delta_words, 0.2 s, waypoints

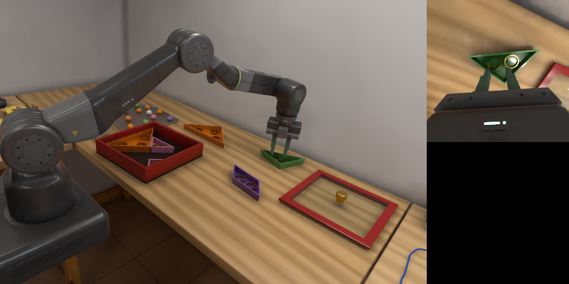R 279 490 967, 2 100 6, 95 0 -31, 33. Base. Camera 538, 4 44 90, 100 -9 0

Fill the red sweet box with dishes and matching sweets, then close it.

R right 0 B500500500
